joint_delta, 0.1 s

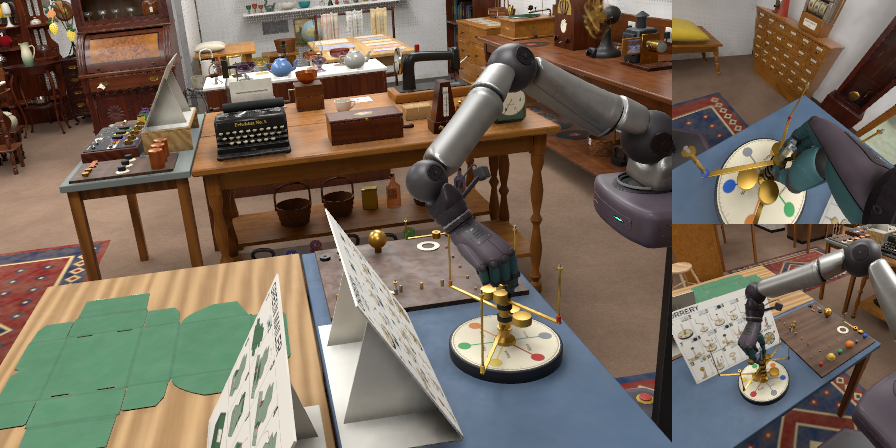R joints -1 59 43 70 2 75 -82, 461 298 146, -27 -15 -95, -49 87 0, 7, tips 15 31 124, 15 62 125, 7 45 63, -10 43 56, -22 42 51. Torso joints 668. Base. Camera 773 1422 736, -1 -93 -36, -99 5 -9

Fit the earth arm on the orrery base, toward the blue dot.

R499501499500500500500493t500501500i500500500m500500500r500500500l500500500 B500500500
